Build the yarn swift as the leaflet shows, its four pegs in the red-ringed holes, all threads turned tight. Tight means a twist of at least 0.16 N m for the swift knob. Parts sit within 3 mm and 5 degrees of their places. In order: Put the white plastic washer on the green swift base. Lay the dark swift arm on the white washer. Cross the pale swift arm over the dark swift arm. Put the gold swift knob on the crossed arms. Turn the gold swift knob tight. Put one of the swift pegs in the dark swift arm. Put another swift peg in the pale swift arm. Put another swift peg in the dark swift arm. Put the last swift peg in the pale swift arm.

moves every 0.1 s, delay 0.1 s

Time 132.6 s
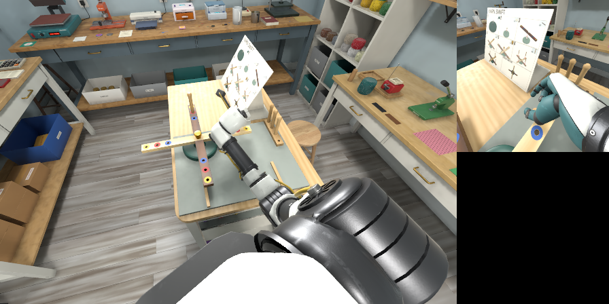C552 R507640402463579550581500559017t515525624i515570625m506544574r490540566l478539560e539628295 E463552

R552499469501508500500
R553501472501507500500
R555504476500506500500
R556506482500505500500
R556510489500504500500
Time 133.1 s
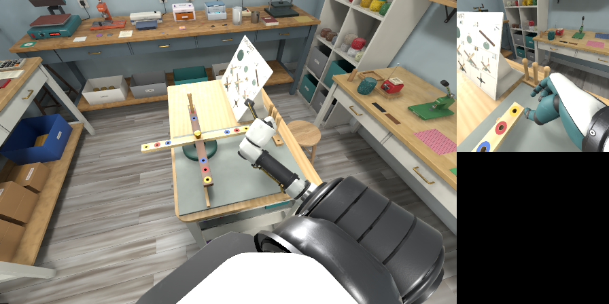C552 R534642390469578555587500550017t515525624i515570625m506544574r490540566l478539560e574618287 E463552

R555514497
R550516503499501500500
R543517507
R531515509499501499500
R519513510
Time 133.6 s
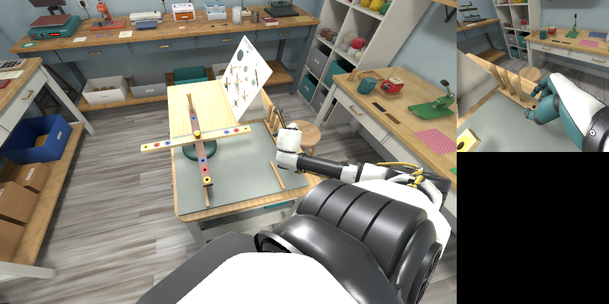C552 R556650391470578555588500548017t515525624i515570625m506544574r490540566l478539560e596591292 E463552

R508509508
R501504504
R499501501
hold
hold
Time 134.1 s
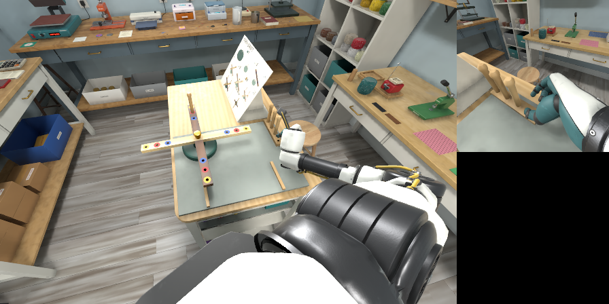C552 R559653393471579555588500548017t515525624i515570625m506544574r490540566l478539560e594595290 E463552

hold
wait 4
R497499501
hold
hold
hold
